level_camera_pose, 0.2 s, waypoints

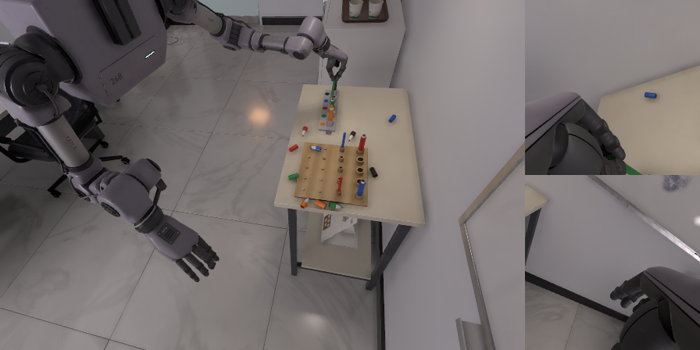R -236 641 295, 0 100 0, 88 0 -47, 96, tips 15 -12 123, 26 105 124, 5 106 125, -16 106 122, -40 102 103. L 224 639 1002, 0 100 0, -96 0 -28, 0, tips 16 -39 123, 21 -52 125, 5 -53 125, -12 -43 56, -28 -40 50. Base. Camera 849, -8 77 63, 100 10 0
R441660324500600500588500453096t500500500i500500500m500500500r500500500l500500500 L556660501500600500404500472000t500500500i500500500m500500500r500500500l500500500 B500500500

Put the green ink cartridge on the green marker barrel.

R441660324500600499588500452096 L556662501505600504404506472000t499488496i500506498m500509495
